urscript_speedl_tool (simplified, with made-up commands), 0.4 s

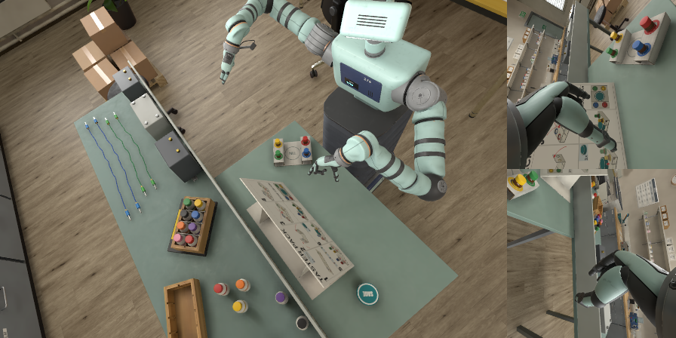R -280 831 869, -40 91 13, -32 0 -95, 25, tips 12 13 104, 13 65 105, 5 37 62. L 73 921 420, -13 94 -31, 94 2 -33, 59, tips 13 9 104, 13 -88 104, 5 -36 62. Base. Camera 1092, -17 88 45, 98 19 0

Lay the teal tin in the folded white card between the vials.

right: speedl(in_tool([0.000, 0.000, 0.000, 0.00, 0.00, 0.00]), a=5)
right: rq_move(175)
right: set_thumb([0.000, 0.000, 0.000])
right: set_index([0.000, 0.000, 0.000])
right: set_middle([0.000, 0.000, 0.000])
left: speedl(in_tool([-0.189, 0.137, 0.067, -0.14, 0.08, -0.43]), a=5)
left: rq_move(69)
left: set_thumb([0.000, 0.000, 0.000])
left: set_index([0.000, 0.000, 0.000])
left: set_middle([0.000, 0.000, 0.000])
set_base([0.000, 0.000, 0.000])
